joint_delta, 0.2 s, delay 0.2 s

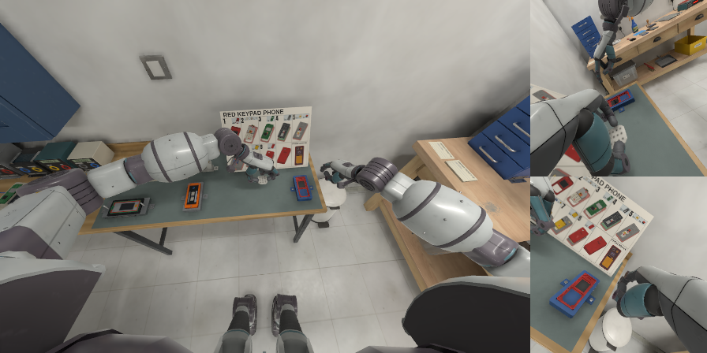R joints 19 58 -34 122 30 -60 40, 531 -278 97, -1 0 -100, 98 18 -1, 0, tips 44 96 117, 40 136 149, 7 50 80. L joints 58 43 -73 105 79 -53 -25, 536 28 95, -9 -2 -100, -20 98 0, 19, tips 24 -31 133, 25 -85 135, 8 -55 85. Torso joints 560. Base. Head 2 56. Camera 110 4 758, 56 2 -83, 3 -100 0

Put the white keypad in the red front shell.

R500500500500500501500501t500500500i500500500m500500500 L498408482467430496564497t500499499i500502499m500500500 B500500500 E499500
